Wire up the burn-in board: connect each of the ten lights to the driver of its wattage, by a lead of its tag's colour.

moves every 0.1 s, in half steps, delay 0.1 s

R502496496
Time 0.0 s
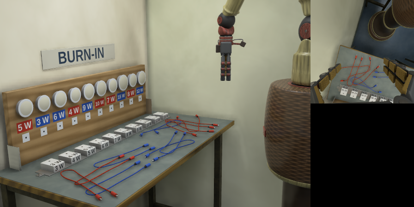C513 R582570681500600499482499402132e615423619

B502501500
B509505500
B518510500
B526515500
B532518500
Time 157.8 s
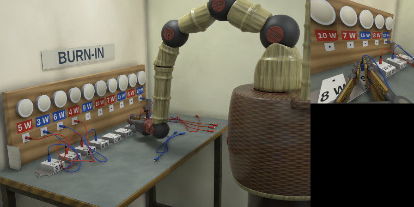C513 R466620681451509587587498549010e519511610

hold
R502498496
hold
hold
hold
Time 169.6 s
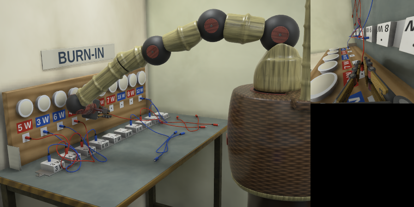C513 R436607672533537587483593467010e500525587

R495494504
R495494504501498498500
R495492504
R495494504
R494492503
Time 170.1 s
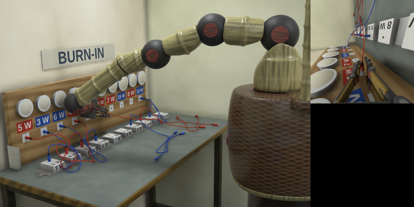C513 R434607673533537587485593466010e500528587

R487490507501496503500
R481488506501494503500
R483488507
R486488504
R485488506503494504500
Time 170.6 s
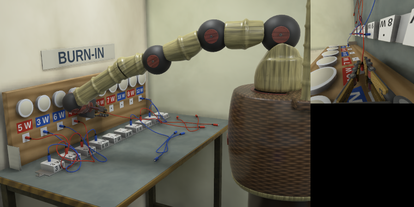C513 R432607674534537587485593466010e500535588

hold
hold
R497492501501496503500
R506494497501498503500
R508494498
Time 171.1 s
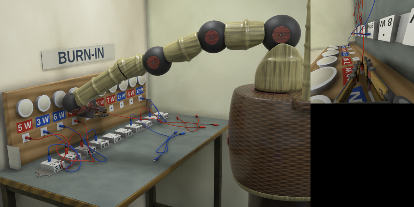C513 R432607674533537587485593466010e500533587

hold
R506494497
hold
hold
R505494498500500500510
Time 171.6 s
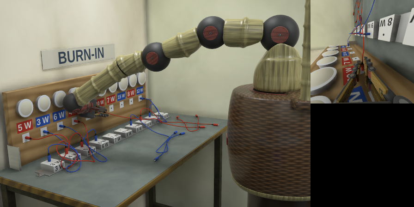C513 R432607674532537587485593466010e500531587

hold
R504496497
hold
hold
R504492500
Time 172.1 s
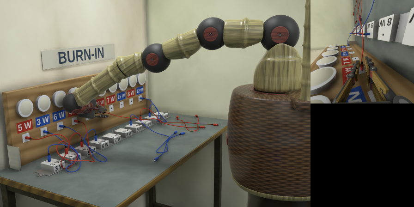C513 R432607674533537587485593466020e500532587

hold
hold
hold
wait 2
R507494495501492503500
R508492490503484506500
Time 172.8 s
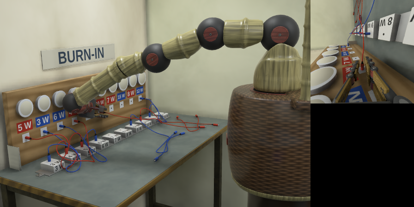C513 R432607674531537588485593466020e500529587

R506486481502478508500
R506484469502478508506
R512466454502482505500
R523446442501488503500
R552432442495502502500
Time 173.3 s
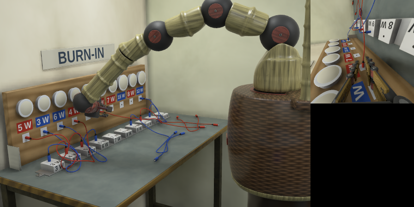C513 R434601665513536592485593466025e503506582

R589434450484516500500
R612450486470526500500
R622472528461532501500
R620496564454532509500
R612508582451526519500
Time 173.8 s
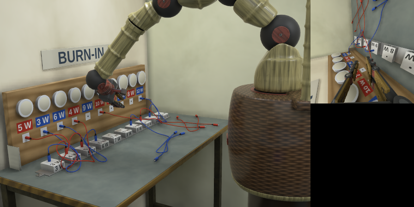C513 R460591664528558577475581448026e514478587

R607512588456524526500
R608512586463524530500
R609514585467524532500
R609514585471528532500
R610516586476532532500
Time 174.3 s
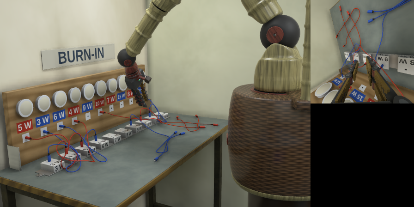C513 R487596687521586547444550434026e534463609

R612518587478536531500
R614518587481538531500
R614516587483540527500
R613520585484544525500
R612520587485546524500
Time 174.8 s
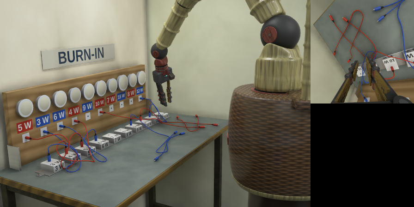C513 R513601707511596527417524450026e550461625

R612520587484546521500
R612520587483546518500
R610526583485540515500
R605532578487532511500
R592542566491522509500
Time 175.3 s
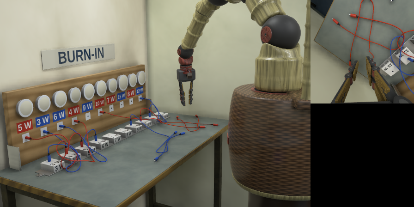C513 R541608730502599510401504484026e568470645

R575548555495512504500
R550548534499506502500
R527540517
R511526504
R504512500
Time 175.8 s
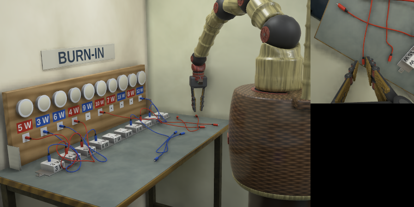C513 R555620741499600505400500493026e578485656

R500500500
R501498498
hold
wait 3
R500496496
R498496495
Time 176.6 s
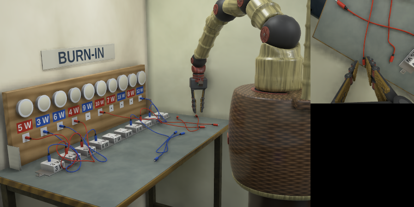C513 R555622741500600506400500492026e578487656

hold
hold
hold
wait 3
R497510496502500501493
R495524497
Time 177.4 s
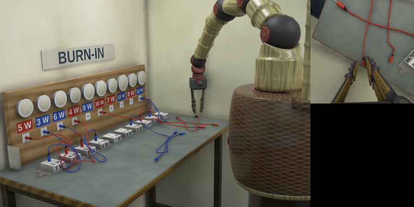C513 R555622741500600506400500492026e578487656

R494534494
R496528498
R499518497
R502508496503500499475
R504502497
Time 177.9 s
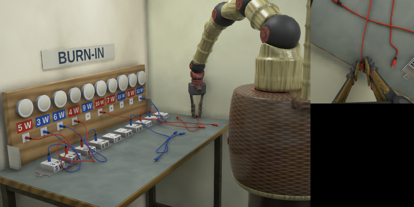C513 R553629741499600507400500492017e576492657

R504502497500500500500
hold
hold
R504488497
R500470496
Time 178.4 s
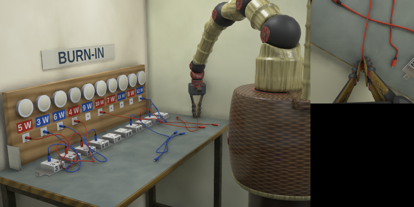C513 R553629740499600507400500492010e576492657

R495440488502500501500
R489418471501502503500
R477418442501506507500
R466432416498508512500
R458454397495514518500
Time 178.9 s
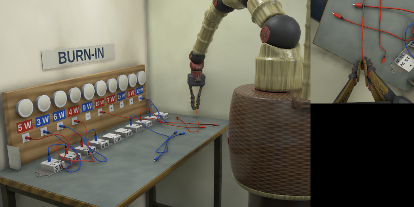C513 R550614733496600509400497495010e576478652

R456466394494518524500
R457476392490524526500
R458476390486530529500
R456474389483534527500
R454474388481534526500
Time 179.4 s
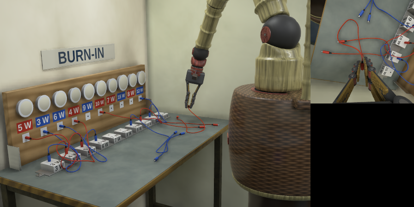C513 R538606703475597504405475520010e577457636

R453474390478534524500
R453476390471534523500
R454476393468534521500
R454476393466532520500
R454474393465532522500
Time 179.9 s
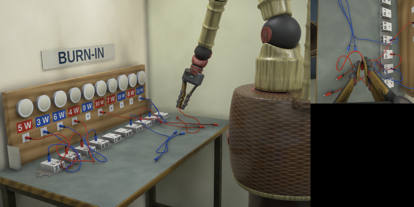C513 R526600676458591493422468553010e577450626

R453476390462532523500
R453476390461532525500
R452476392461532525500
R445478397460532528500
R436482401460532531500
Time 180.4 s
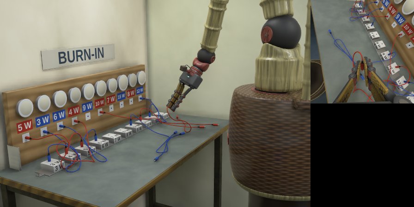C513 R513595649438576481447477582010e576448619

R420488413463534534500
R406492430465534538500
R395502454468536542500
R387508477472538544500
R385516501478538545500
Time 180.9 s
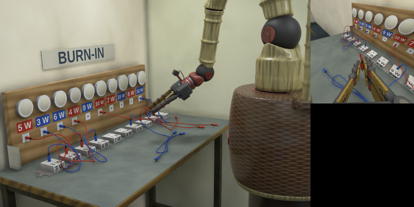C513 R492594634415550484476491597010e569457618

R387520515484540546500
R390524526489538544500
R391526532495534538500
R395530534500526530500
R402536533502520522500
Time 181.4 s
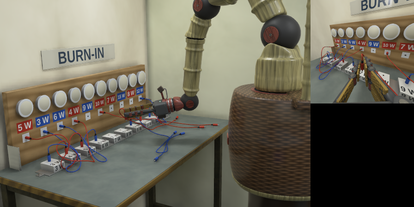C513 R463601640402517508508499600010e550485617

R418542528500512513500
R437546523501508507500
R462544516
R481536506
R495522502
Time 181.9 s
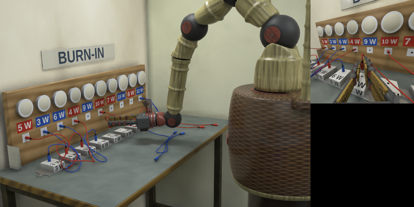C513 R446614646402508515516500599010e538507615

R498508499
hold
hold
hold
hold
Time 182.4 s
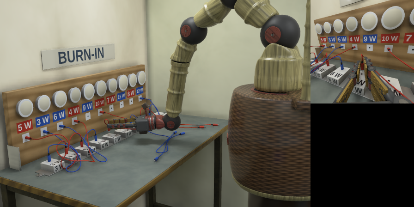C513 R446615646402509516516500599010e538508615

hold
R503498499
hold
hold
hold
hold
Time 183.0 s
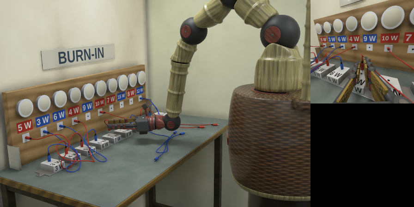C513 R446615646402509516516499599010e538509615

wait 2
R500498496
R498500495503500499500
R498502492
R499504493503500499500
R500506496503500499500
R502506496
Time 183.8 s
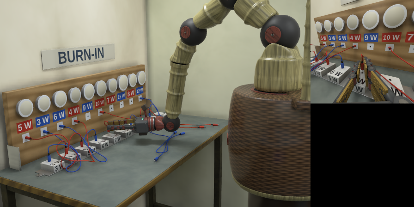C513 R445617645402509516516497599010e537510615

R501504498
R502506496
R502508496
R505512496
R506518497499500497500
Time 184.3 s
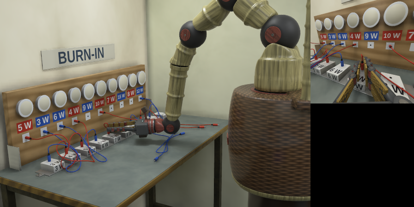C513 R445619645402508516516497599010e537513615

R507524495498500495500
R508526493
R508522493499500493500
hold
hold
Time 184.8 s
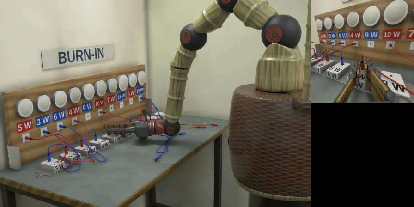C513 R445621645402508516516497599010e536515615

hold
R505506496498500495500
R502494496499500497500
R502490496
hold
hold
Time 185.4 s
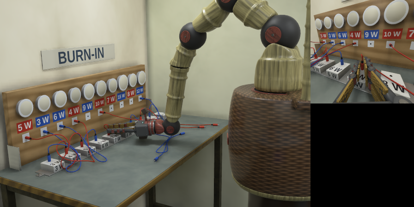C513 R445620645402509516516497599010e537513615

hold
hold
R504492497499500502510
R504494497
hold
hold
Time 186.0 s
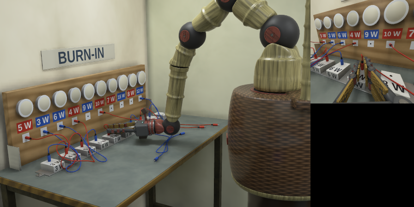C513 R445620645402509516516497599010e537513615

hold
hold
R500498500
hold
hold
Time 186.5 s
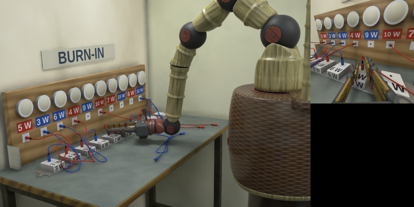C513 R445620645402509516516497599020e537513615

hold
R515494494
R533492493
R563482489499496497500
R580466487494492494506
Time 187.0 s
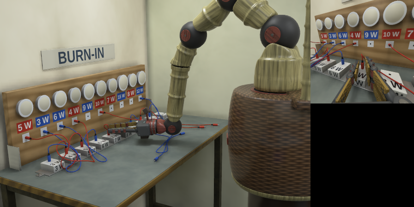C513 R449620644402509516516497599020e540510616

R575434493482484483500
R559412500472474471500
R556412515466466458500
R566440525463462450500
R575468539468464442500
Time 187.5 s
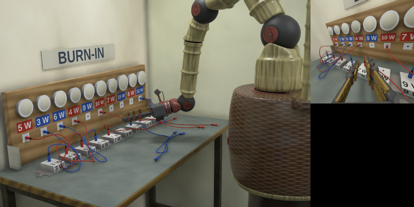C513 R465605644404528497500514599025e551485622

R577488547475468438500
R582498550484472434500
R592504553494476428500
R600504559505480425500
R611506560514486428500
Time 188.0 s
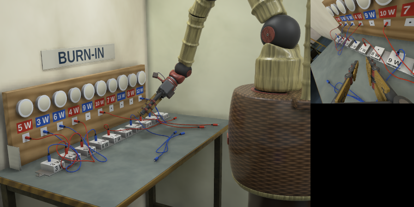C513 R485602655436569465490537592026e558464632

R619508563525490434500
R623510563533494443500
R621510562538496452500
R622512560535496460500
R623516558533496465500
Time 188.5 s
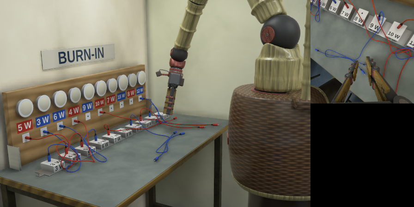C513 R517605672486597482499518598026e561452630

R621524557527498471500
R613532555521500478500
R598540549514500483500
R577546538508500489500
R549546522
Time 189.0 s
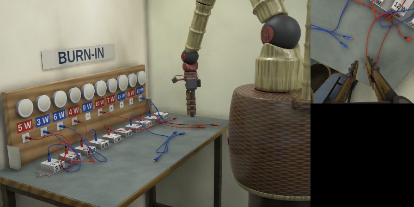C513 R543612685504600499500501600026e566454634

R526538512
R511524504
R504510500
hold
hold
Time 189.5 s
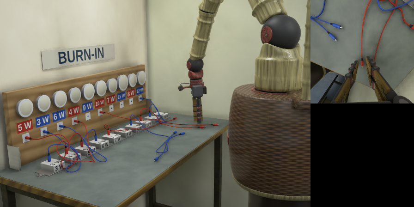C513 R550621688507600500500500600026e568461639

hold
hold
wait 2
R503510499500500500493
R504524497
R504532497
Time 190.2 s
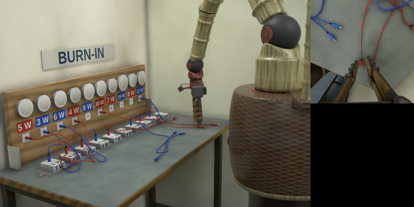C513 R550624688507600500500500600026e567463640

R503528499
R503520499500502500500
R503510499500502500477
R501502498500500500500
hold
